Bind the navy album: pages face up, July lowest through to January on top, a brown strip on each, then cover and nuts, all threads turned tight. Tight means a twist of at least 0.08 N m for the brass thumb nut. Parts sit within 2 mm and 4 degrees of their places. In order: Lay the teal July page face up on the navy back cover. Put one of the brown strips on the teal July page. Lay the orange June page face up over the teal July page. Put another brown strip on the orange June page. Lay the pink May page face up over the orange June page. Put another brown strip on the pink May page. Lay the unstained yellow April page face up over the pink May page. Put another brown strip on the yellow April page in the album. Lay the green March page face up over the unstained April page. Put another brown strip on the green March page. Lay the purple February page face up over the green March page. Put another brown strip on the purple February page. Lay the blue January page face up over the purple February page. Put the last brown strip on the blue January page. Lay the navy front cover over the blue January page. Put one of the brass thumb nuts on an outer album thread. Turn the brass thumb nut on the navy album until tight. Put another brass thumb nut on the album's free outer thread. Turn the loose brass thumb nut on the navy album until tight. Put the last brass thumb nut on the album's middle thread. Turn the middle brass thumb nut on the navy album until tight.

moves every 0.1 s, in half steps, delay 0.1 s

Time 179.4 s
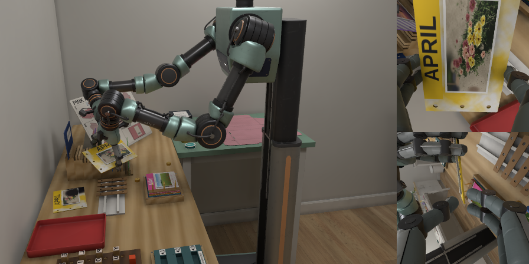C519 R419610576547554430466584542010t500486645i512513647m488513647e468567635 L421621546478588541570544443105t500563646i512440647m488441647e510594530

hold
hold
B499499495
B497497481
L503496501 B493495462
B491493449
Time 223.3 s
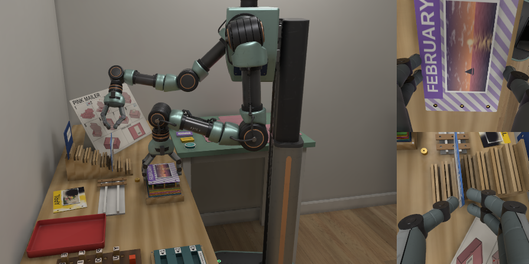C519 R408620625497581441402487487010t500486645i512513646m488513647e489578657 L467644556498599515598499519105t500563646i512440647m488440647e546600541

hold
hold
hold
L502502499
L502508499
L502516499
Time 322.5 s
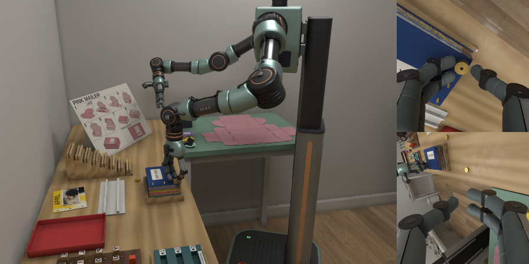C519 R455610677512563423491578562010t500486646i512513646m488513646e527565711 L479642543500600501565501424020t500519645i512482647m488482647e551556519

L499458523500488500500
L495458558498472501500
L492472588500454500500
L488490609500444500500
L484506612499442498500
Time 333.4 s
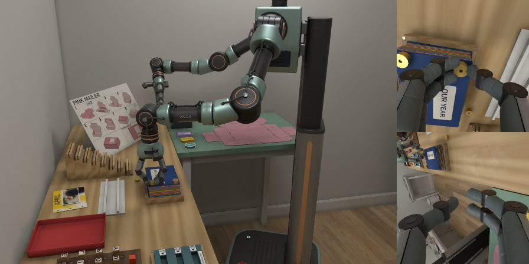C519 R455610677512563423491578562010t500486646i512513646m488513646e527565711 L459642539500600500408500461010t500514645i512488646m488485647e538573535

L504490501500382500500i500497500
L504494501500382500500
L504496499500382500500t500502500i500497500
L504498501500380500500
L504498501502384499500
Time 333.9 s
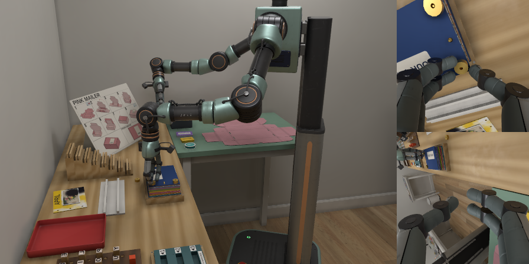C519 R455610677512563423491578562010t500486646i512513646m488513646e527565711 L460641539500600500487500401017t500517645i512484646m488483647e539572533

L505496503502384499500t500501500
L504496501500382500500
L505496503500382500500
L505498503500384500500
L503498503499382498500
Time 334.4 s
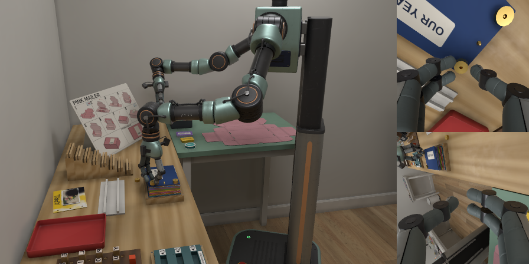C519 R455610677512563423491578562010t500486646i512513646m488513646e527565711 L460641539500600500579501439019t500519645i512483646m488482647e539572533

L504498505501380497500
L501496504502378499500
L503496503500378500500
L503496503500378500500
L501498504500378500500
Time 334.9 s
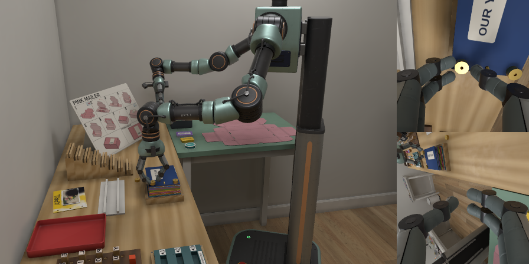C519 R455610677512563423491578562010t500486646i512513646m488513646e527565711 L460641540500600501592500540019t500519645i512483646m488482647e539572533

L501498502500378500500
L501496502500378500500
L501496502499378498500
L500496500499380498500
L500498500500376500500
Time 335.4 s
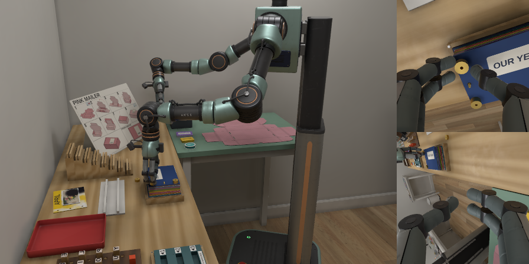C519 R455610677512563423491578562010t500486646i512513646m488513646e527565711 L460641540500600500508500600019t500519645i512483646m488482647e539572534

L500498500500378500500
L503500501500380500500
L502506499500378500500
L502508499500404500500
L503502501500452500500
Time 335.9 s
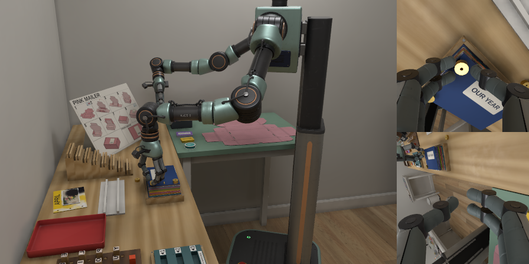C519 R455610677512563423491578562010t500486646i512513646m488513646e527565711 L459641540500600500414500552019t500519645i512483646m488482647e539573534

hold
hold
L503498501500500500500
hold
hold
L503496501500520500500t500496500i500504500m500505500
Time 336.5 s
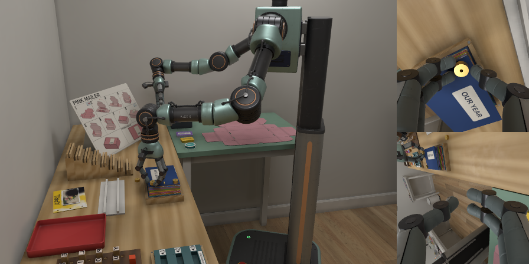C519 R455610677512563423491578562010t500486646i512513646m488513646e527565711 L459642540500600500405500532019t500519645i512483646m488482647e538573535

L503496501500544500500
L503496501500576500500t500496500i500504500m500505500
L503496503500602500500t500496500i500504500m500501499
L503498503501614502500t500501500i500504500
L505498503501618502500t500498499i500501500m500503499
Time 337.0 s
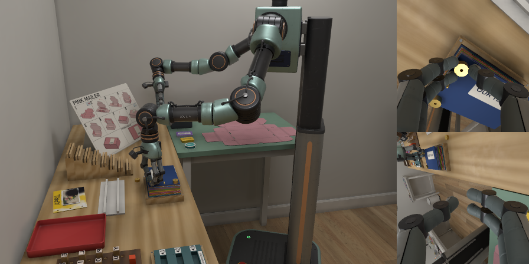C519 R455610677512563423491578562010t500486646i512513646m488513646e527565711 L459642540501600501440500580013t500515646i512486647m488486647e538573535

L504498501499620503500t500493497i500505498m500508498
L504496501499620503500t500487495i500508496m500511497
L504496501500622500500t500486494i500510496m500510496
L504496501500618500500m500510496
L504496501500620500500
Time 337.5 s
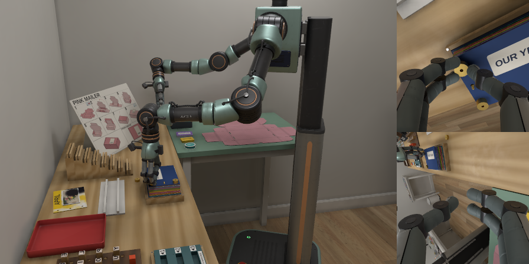C519 R455610677512563423491578562010t500486646i512513646m488513646e527565711 L460642540500600500531500595008t500514645i512489646m488488646e539573535

L504496499501620502500
L504496499501620502500
L504496499501620502500
L503496497498622501500
L503496497498618501500
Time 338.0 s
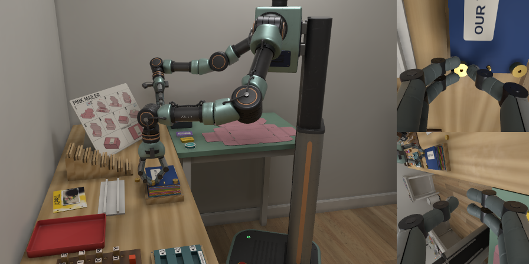C519 R455610677512563423491578562010t500486646i512513646m488513646e527565711 L460642540500600501600500507008t500514645i512489646m488488646e539573534

L501496497500618500500
L501496497501620502500
L501496497501620502500
L501496497499622503500
L500496500498618501500
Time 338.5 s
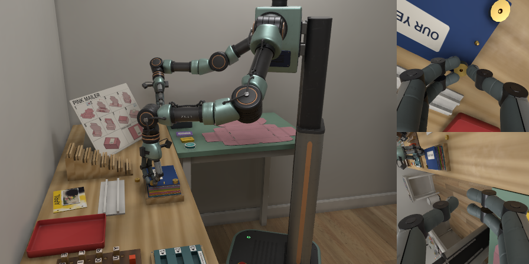C519 R455610677512563423491578562010t500486646i512513646m488513646e527565711 L460642539500600501555501416008t500513644i512488646m488488646e539573534

L500496500498620501500
L500496500500620500500
L500498500500618500500
L501498502500618500500
L501496502501622502500
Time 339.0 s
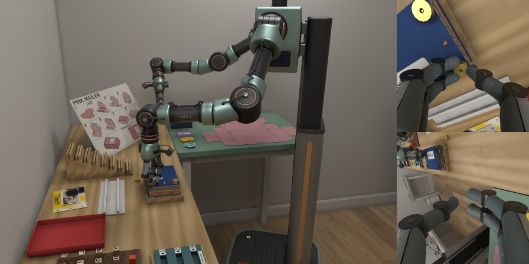C519 R455610677512563423491578562010t500486646i512513646m488513646e527565711 L459642539500600500454501411008t500513644i512488646m488488646e538573535

L501496502501620502500
L501496504499610503500
L501496504498594501500
L503496501500562500500
L503496501500528500500
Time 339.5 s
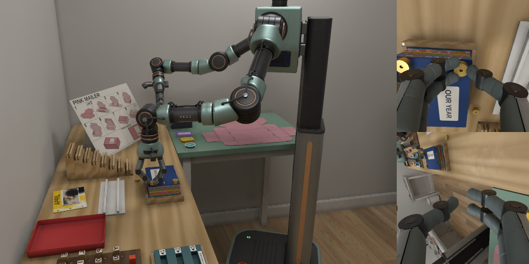C519 R455610677512563423491578562010t500486646i512513646m488513646e527565711 L459642540500600500402500480008t500513644i512488646m488488646e538574535

hold
hold
L502496499500476500500t500490496i500508497m500509497
L502496499500450500500t500496499i500503499m500504499
L504492499500418500500t500501500i500499500m500499500
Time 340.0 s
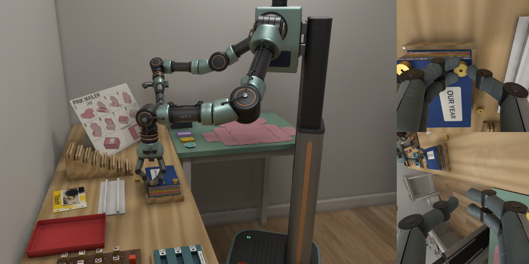C519 R455610677512563423491578562010t500486646i512513646m488513646e527565711 L459642540500600500402500482008t500513645i512488646m488488647e538574535

L504490499500396500500t500502500i500498500m500498500
L504490499500386500500t500503500i500497500m500497500
L504492501500384500500t500503500i500497500m500499499
L504494501500380500500t500501500
L504496501500382500500t500501500i500497500m500498500
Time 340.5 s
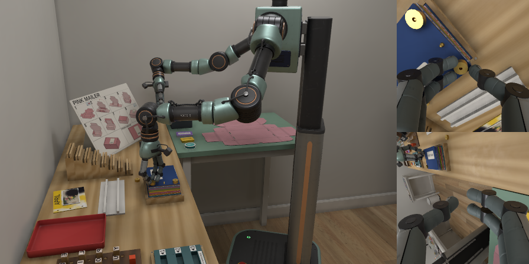C519 R455610677512563423491578562010t500486646i512513646m488513646e527565711 L459641539500600500447500415015t500517645i512486646m488484647e538572534

L504496501500382500500t500501500m500498500
L507496502500380500500
L507498502500382500500t500501500
L505498503502384499500i500499500
L503496503502384499500t500501500
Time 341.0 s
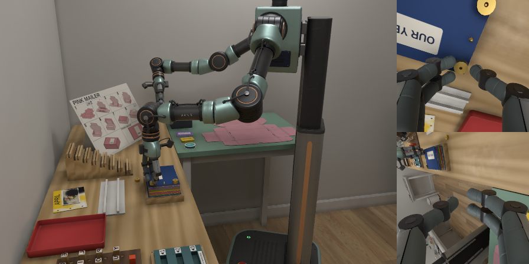C519 R455610677512563423491578562010t500486646i512513646m488513646e527565711 L460641539500600500556500417018t500518645i512483646m488483646e539572533

L503496503499382498500
L503496503499380498500
L503498503500380500500
L503498503500378500500
L503498503500380500500
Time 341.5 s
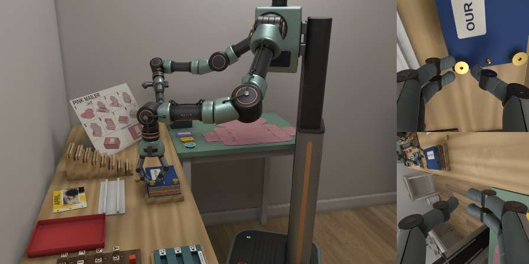C519 R455610677512563423491578562010t500486646i512513646m488513646e527565711 L460641540500600500600500499020t500519645i512482646m488482646e539572533

L501496504500378500500
L501496502500378500500
L501496502500378500500
L501498502500378500500
L501498502500378500500
